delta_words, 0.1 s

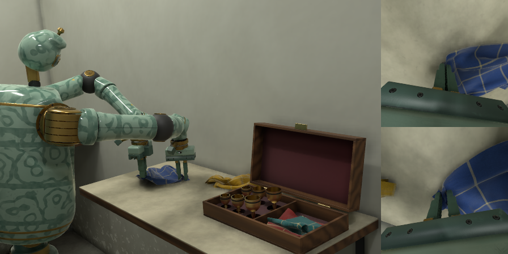R -77 573 1743, 1 100 0, -99 1 13, 13. L -225 535 1702, 0 100 1, 38 -1 93, 2. Base. Camera 586, -2 21 98, 100 8 0

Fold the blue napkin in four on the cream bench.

R down 3 tipaway 0 close 7 L right 0 tipaway 0 close 2
